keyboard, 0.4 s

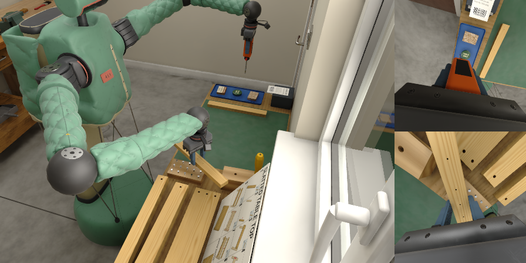R 1 898 905, 0 100 -1, -79 0 -62, 37. L 274 738 1582, 0 100 0, -31 0 -95, 42. Base. Camera 1009, 0 64 77, 100 0 0

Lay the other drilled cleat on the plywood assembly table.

R> d24 w60 q17 x37 L> x10
